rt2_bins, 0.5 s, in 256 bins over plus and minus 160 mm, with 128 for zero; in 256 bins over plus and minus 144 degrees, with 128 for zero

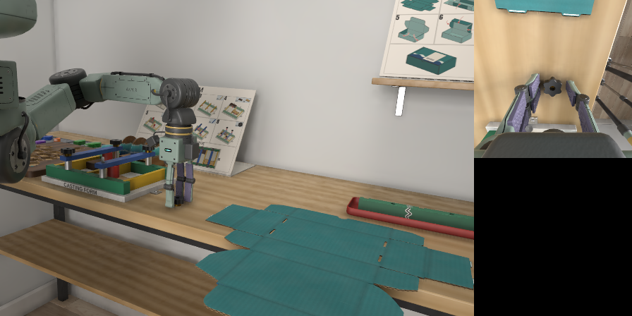R 529 -219 872, 0 0 -100, -100 -4 0, 48. Base. Camera -207 -740 1173, 87 44 -22, 46 -89 6

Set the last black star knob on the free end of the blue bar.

0 129 128 128 128 128 128 254 128 128 128
